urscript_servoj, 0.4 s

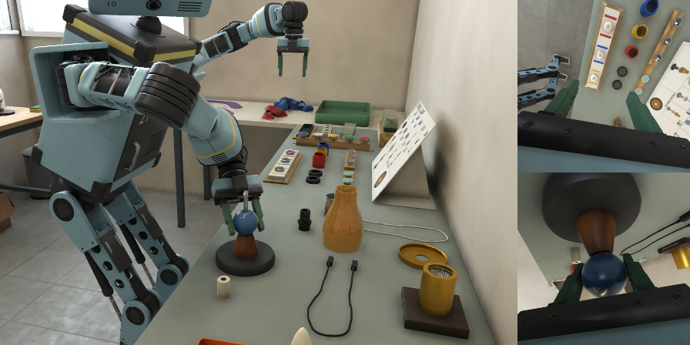R joints 119 32 -128 120 50 -100 -28, 467 -280 90, 43 -62 -66, 83 56 1, 58. L joints 156 71 -110 102 107 -106 125, 427 432 361, 1 0 -100, 100 8 1, 74. Torso joints 434. Base. Camera 709 -1115 529, -24 91 -33, 97 26 2
servoj([2.0823, 0.5541, -2.2370, 2.0906, 0.8771, -1.7387, -0.4851]) # right
rq_move(120) # right
servoj([2.7253, 1.2448, -1.9255, 1.7860, 1.8717, -1.8578, 2.1902]) # left
rq_move(83) # left
set_torso([0.434])
set_base([0.000, 0.000, 0.0000])

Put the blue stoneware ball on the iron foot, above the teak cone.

servoj([2.0761, 0.5505, -2.2384, 2.0843, 0.8734, -1.7369, -0.4833]) # right
rq_move(143) # right
